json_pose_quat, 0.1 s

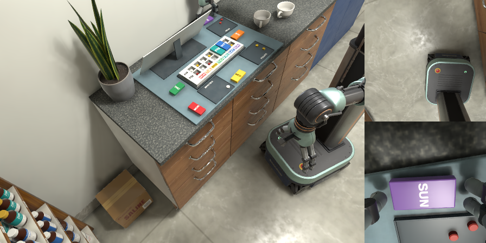R 368 -667 41, 0 1 -100, -97 -23 0, 83, tips 0 -50 145, 12 50 146, -12 50 146. L 522 241 124, 0 0 -100, 0 -100 0, 126, tips 0 75 145, 12 -74 147, -12 -74 147. Base. Camera 931 496 918, -14 -56 -82, -90 41 -13
{"right": {"position": [0.368, -0.667, 0.041], "rotation": [0.003, -0.785, 0.619, 0.000], "gripper": 0.083, "thumb": [0.000, -0.050, 0.145], "index": [0.012, 0.050, 0.146], "middle": [-0.012, 0.050, 0.146]}, "left": {"position": [0.522, 0.241, 0.124], "rotation": [0.001, -1.000, 0.000, 0.001], "gripper": 0.126, "thumb": [0.000, 0.075, 0.145], "index": [0.012, -0.074, 0.147], "middle": [-0.012, -0.074, 0.147]}, "base": [0.000, 0.000, 0.000]}

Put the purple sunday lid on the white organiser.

{"right": {"position": [0.367, -0.668, 0.034], "rotation": [0.002, -0.785, 0.619, 0.000], "thumb": [0.000, -0.051, 0.145], "index": [0.012, 0.049, 0.147]}, "left": {"rotation": [0.000, -1.000, 0.000, 0.001]}}
